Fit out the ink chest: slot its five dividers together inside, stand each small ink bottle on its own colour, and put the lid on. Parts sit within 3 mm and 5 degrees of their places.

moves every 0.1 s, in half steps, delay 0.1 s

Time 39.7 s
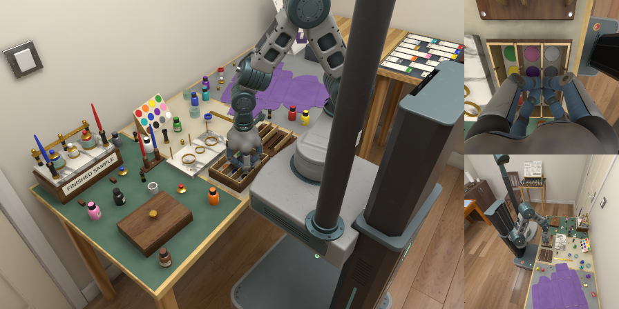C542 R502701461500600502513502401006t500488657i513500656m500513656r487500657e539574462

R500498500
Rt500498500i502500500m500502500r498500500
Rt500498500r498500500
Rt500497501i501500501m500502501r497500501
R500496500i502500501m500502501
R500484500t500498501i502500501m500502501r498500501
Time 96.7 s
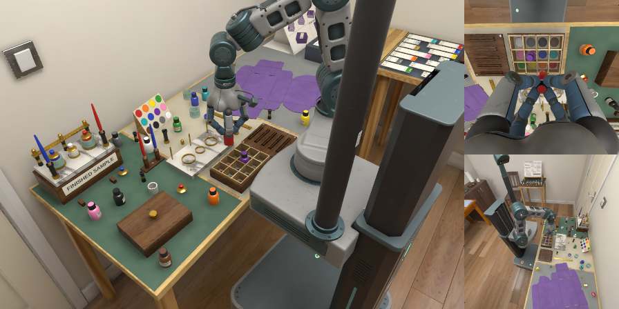C542 R488669464500600500401500488014t500484657i517500657m500517657r483500657e551566466

R473542469
R489534487e475514491
R496524498
R500514500
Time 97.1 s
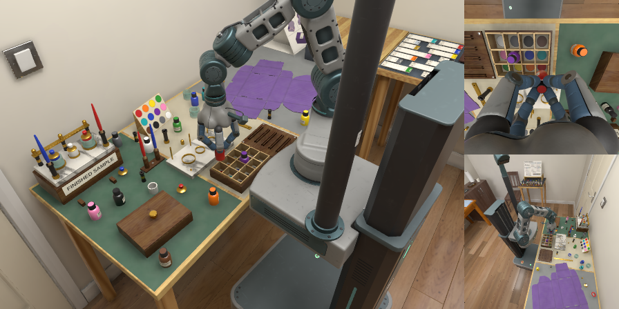C542 R483677458500600500401500488014t500484657i517500657m500517657r483500657e541569464

R500508500t500512494i483500491m499480489r520500489
Rt500510495i486500492m499483491r516500491
Rm499483491
Rm499483491
Ri486500493m499483492
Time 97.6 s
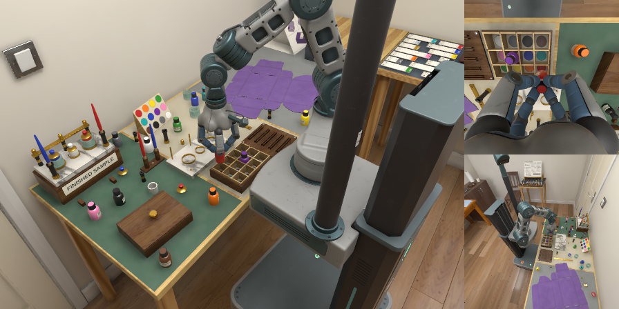C542 R483679458500600500401500488015t500483657i517500656m500517657r483500657e540570464

hold
R500504502
R500510502
R500518502500502498500
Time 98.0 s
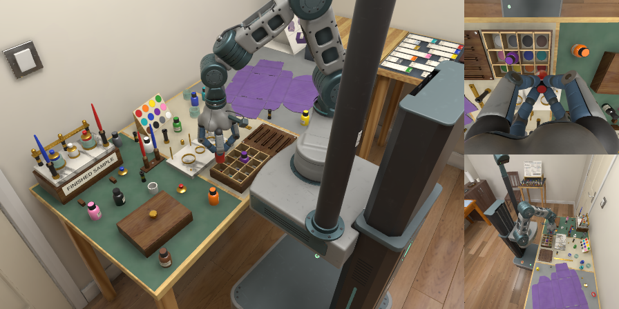C542 R483680458500600500401500488015t500483657i517500657m500517658r483500657e539570464

R500528502
R498534502500500500500
R500538500
R500536500t500512494i484500491m499481489r519500490
